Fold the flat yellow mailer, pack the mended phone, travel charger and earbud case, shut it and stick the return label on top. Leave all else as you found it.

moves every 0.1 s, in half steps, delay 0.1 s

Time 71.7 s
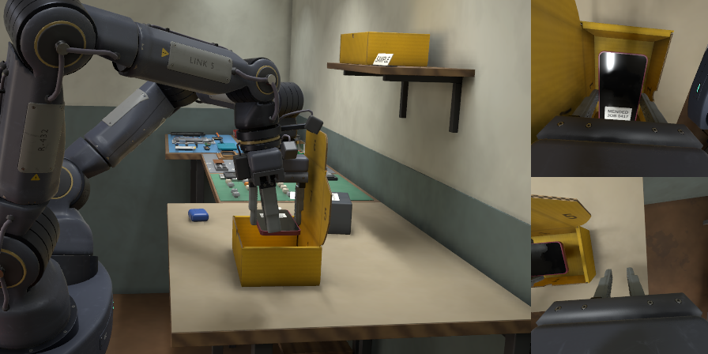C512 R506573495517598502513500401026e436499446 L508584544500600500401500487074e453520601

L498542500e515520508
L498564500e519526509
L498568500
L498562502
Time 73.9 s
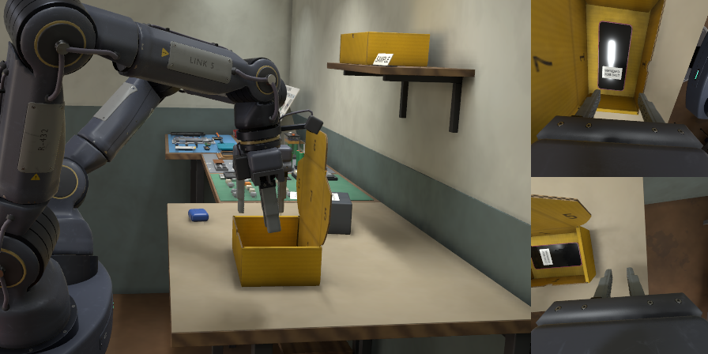C512 R506573495517598502513500401026e436499446 L499582560501600499401500484068e442516610

L445498599500494502500e411476542
L445498597500494500500e409476529
L443498599502494500500e405472517
L443498599502494500500
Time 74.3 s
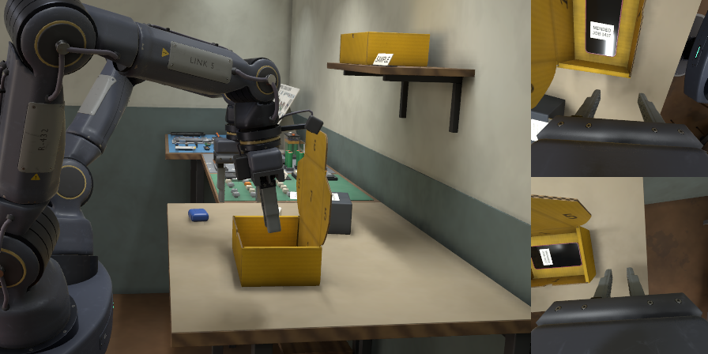C512 R506573495517598502513500401026e436499446 L489582578500600499402500481068e423510619

L445498597500494500500
L445498599500494500500
L445498597502494500500
L445498599502494502500
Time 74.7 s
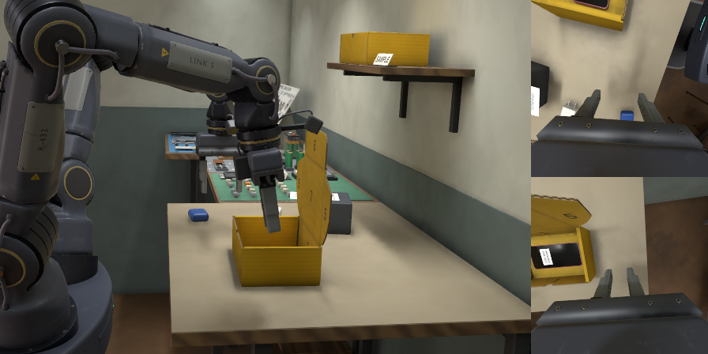C512 R506573495517598502513500401026e436499446 L477582601500600499403500476068e404503616

L445498599500494502500
L446504595500494500500
L449514588502494500500
L465530558
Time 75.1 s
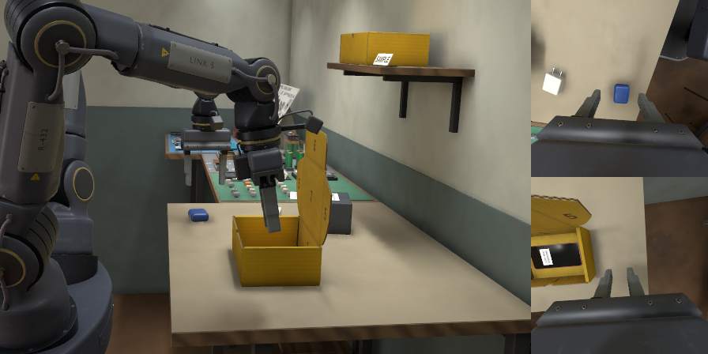C512 R506573495517598502513500401026e436499446 L466582621500600499404500472068e394498606

L484542526500498500500
L495532505
hold
hold
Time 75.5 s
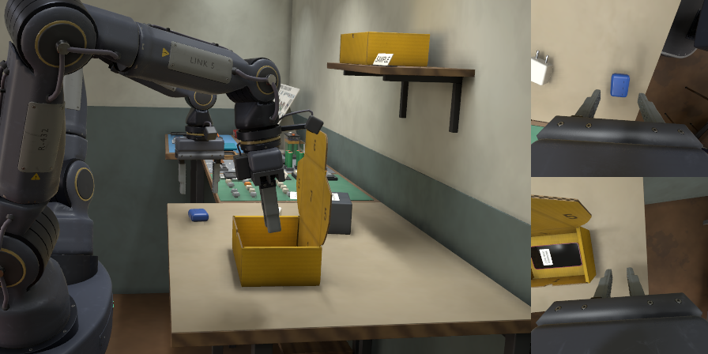C512 R506573495517598502513500401026e436499446 L462589627500600499404500470068e394498607

hold
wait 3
L500500498
hold
L498498498
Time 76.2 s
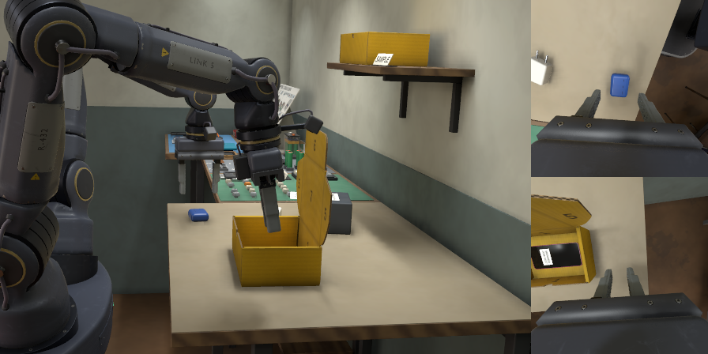C512 R506573495517598502513500401026e436499446 L462589627500600500404500470068e394498607

hold
hold
L498514500
L498532500500502500500
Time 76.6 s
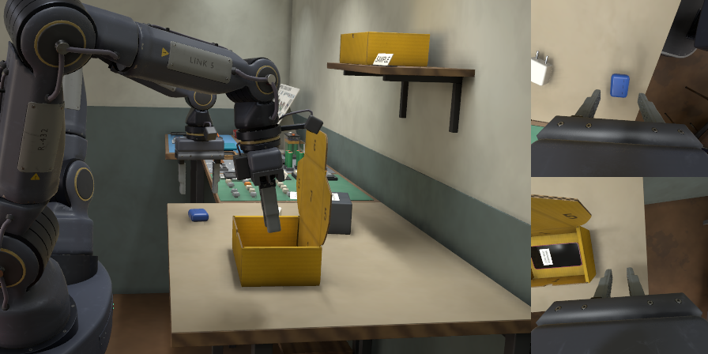C512 R506573495517598502513500401026e436499446 L462589626500600500404500470068e394498607

L498548498
L498556498500504500500
L498550498e509520536
L498538500500500500495e506516529
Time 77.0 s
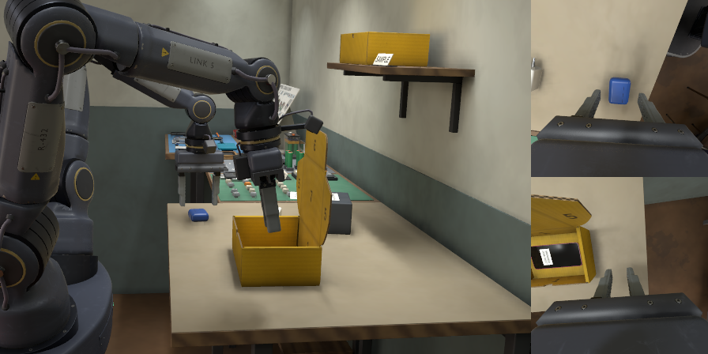C512 R506573495517598502513500401026e436499446 L462598626500600499404500472068e396501612

L498524500e503510519
L498514498
L498506498500500500495
hold
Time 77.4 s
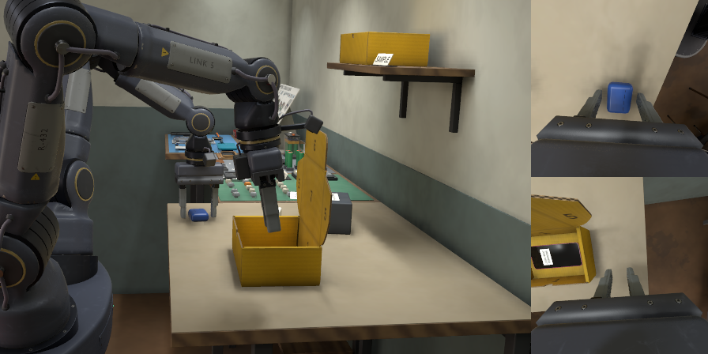C512 R506573495517598502513500401026e436499446 L462604626500600499404499472063e397503617

L498498500500500498495
hold
L498500500502502500495
hold
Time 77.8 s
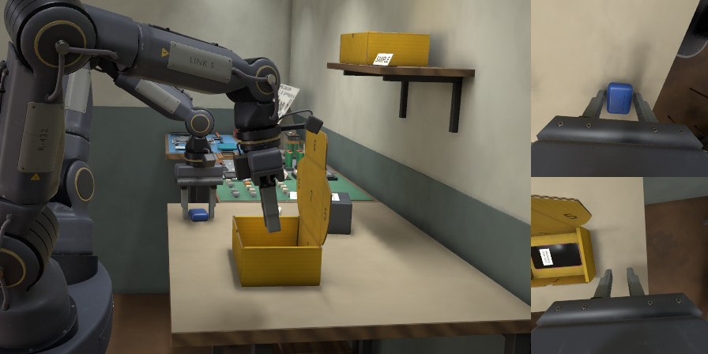C512 R506573495517598502513500401026e436499446 L462604626500600499404500472053e397503617

L498498498500500500495
hold
L498498500500500500495
L498494500
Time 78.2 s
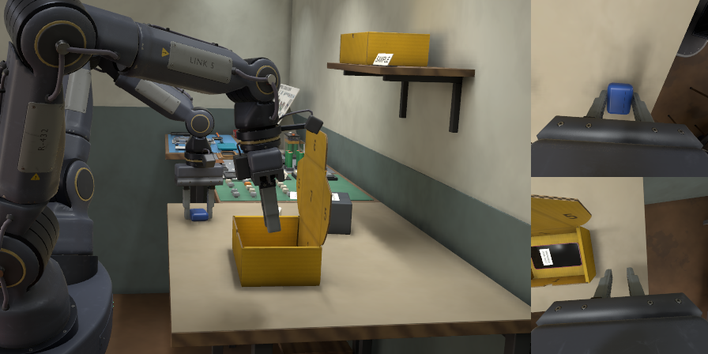C512 R506573495517598502513500401026e436499446 L462604626500600500404500472044e397503617

L498472500
L498444500
L500416500
L503404494
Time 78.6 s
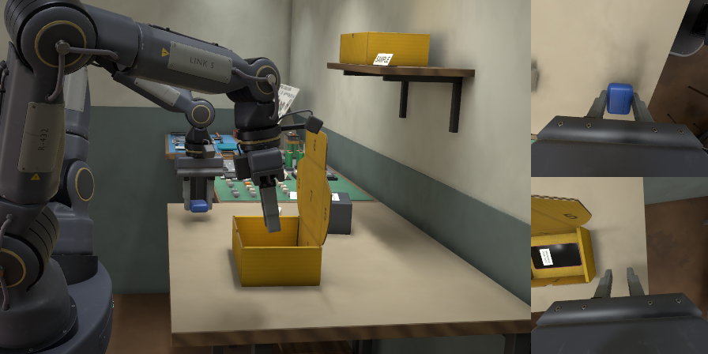C512 R506573495517598502513500401026e436499446 L462597626500600500404500472043e395501613

L514410470
L526434443
L540464421
L546486408
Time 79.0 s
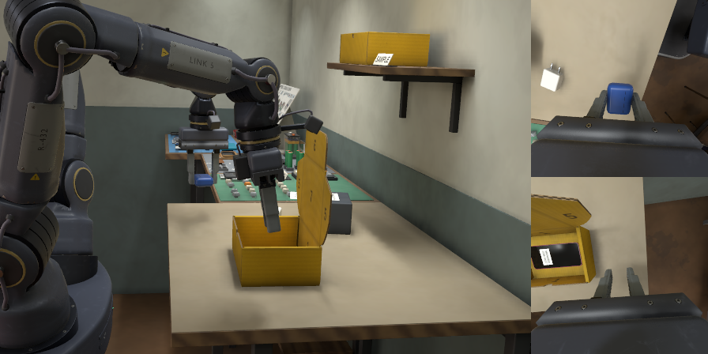C512 R506573495517598502513500401026e436499446 L465582621500600500404500472043e393497605

L549496402
L549496402e555530554
L551496400
L548496404
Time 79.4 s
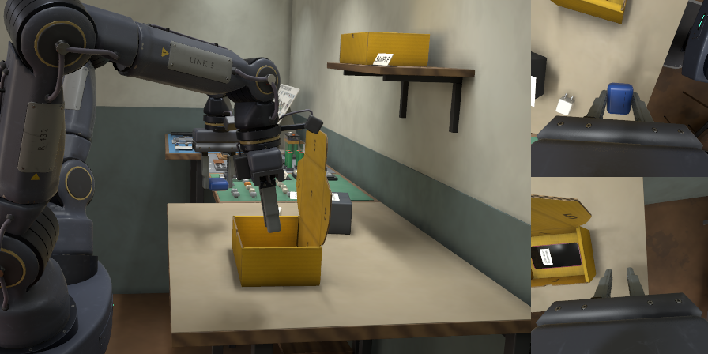C512 R506573495517598502513500401026e436499446 L477580599499600500404500472043e401502614

L549498402
L549496402
L549496402
L549496400
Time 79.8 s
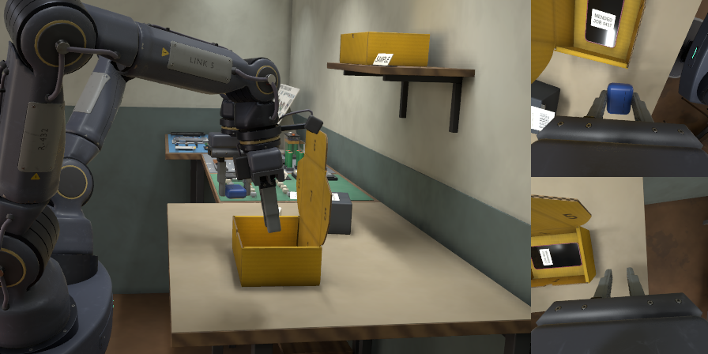C512 R506573495518598502513499401026e436499446 L487579579499600500404499472043e418508619

L549498402e593532471
L551496402e593532461
L548496404
L549496402
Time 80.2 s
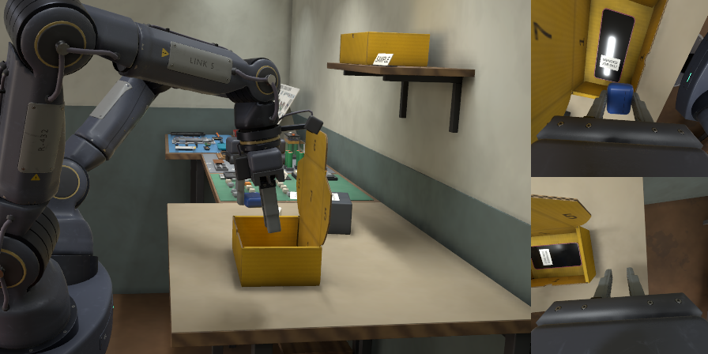C512 R506573495517598502513500401026e436499446 L498579559499600500404499472043e438514613

L547502402
L542504405
L530510421
L515514441
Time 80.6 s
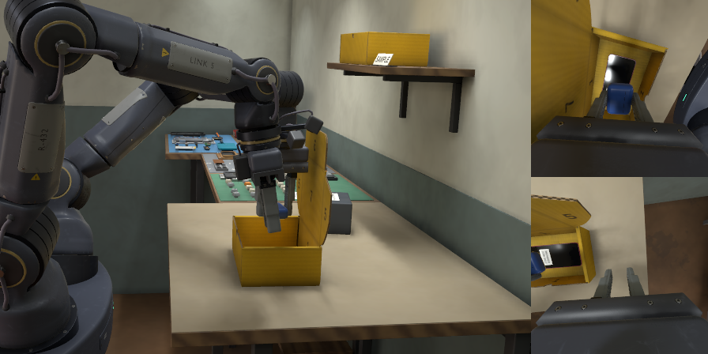C512 R506573495517598502513500401026e436499446 L508579539499600500404499472043e454519598

L505510468
hold
hold
hold
